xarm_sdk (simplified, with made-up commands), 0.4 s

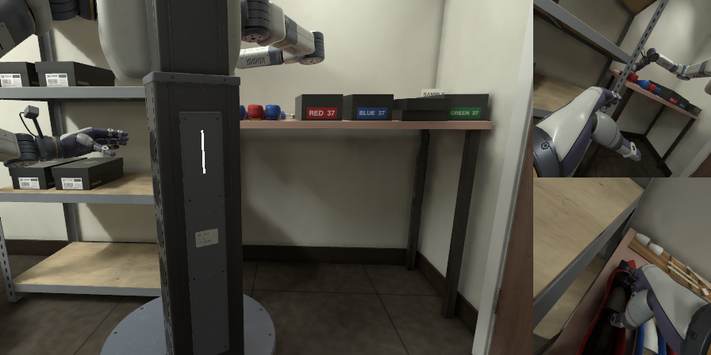R 524 -304 846, 1 16 -99, 85 -52 -7, 37, tips 16 11 124, 15 81 125, 6 45 62, -11 42 56, -22 41 51. L 237 123 764, -30 -93 -23, -87 36 -34, 96, tips 15 12 123, 21 -106 124, 4 -106 125, -13 -107 122, -28 -104 102. Base. Camera -727 171 854, 85 -47 -21, -49 -87 0
right.set_servo_cartesian([524.2, -304.0, 845.8, -175.7, -8.1, 58.0])
right.set_gripper_position(328)
right.move_thumb(15.5, 11.1, 124.5)
right.move_index(14.9, 81.0, 125.3)
right.move_middle(6.3, 45.2, 62.4)
right.move_ring(-10.5, 42.5, 56.0)
right.move_little(-21.9, 41.5, 50.8)
left.set_servo_cartesian([237.3, 122.5, 764.4, -124.7, -65.7, -165.5])
left.set_gripper_position(850)
left.move_thumb(15.0, 12.0, 123.1)
left.move_index(21.1, -105.7, 124.2)
left.move_middle(4.0, -106.2, 125.3)
left.move_ring(-12.5, -106.9, 121.5)
left.move_little(-28.1, -104.4, 102.2)
base.move(0.0, 0.0, 0.0)

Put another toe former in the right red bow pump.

right.set_servo_cartesian([524.2, -304.0, 849.9, -175.7, -8.1, 58.0])
right.set_gripper_position(355)
right.move_thumb(15.0, 8.6, 124.4)
right.move_index(14.9, 84.1, 125.3)
right.move_middle(6.3, 44.1, 72.3)
right.move_ring(-10.3, 40.1, 61.9)
right.move_little(-21.0, 39.3, 56.0)
